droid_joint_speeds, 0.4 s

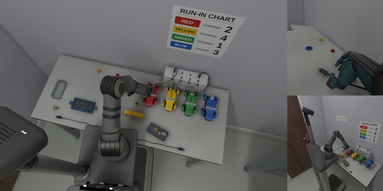R joints -6 48 -29 116 -80 -58 73, 454 -1 42, -14 43 -89, 95 30 0, 13, tips 14 21 91, 14 58 91, 5 37 62. Torso joints 591. Base. Camera -77 -158 1245, 38 4 -92, 10 -100 0

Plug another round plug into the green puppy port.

[0.00, 0.03, 0.03, 0.01, 0.06, 0.02, -0.04, 0.83, 0.000, 0.000, 0.000, 0.000, 0.000, 0.000, 0.000, 0.000, 0.000, 0.000, 0.000, 0.000, 0.000]
